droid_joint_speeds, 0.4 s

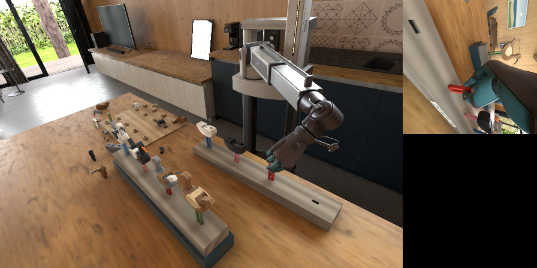R joints -46 89 251 -47 -85 35, 663 423 1019, -3 -58 -81, 100 1 -5, 5, tips 15 36 122, 23 57 122, 6 55 123, -8 29 68, -17 31 60. Torso joints 709. Base. Camera 1199 659 1541, -58 -60 -54, -66 74 -11

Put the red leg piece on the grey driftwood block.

[0.00, -0.03, 0.001, 0.00, 0.02, 0.02, 1.00, 0.000, 0.000, 0.000, 0.000, 0.000, 0.000, 0.000, 0.000, 0.000, 0.000, 0.000, 0.000, 0.000, 0.000, 0.000, 0.000, 0.000, 0.000, 0.000]
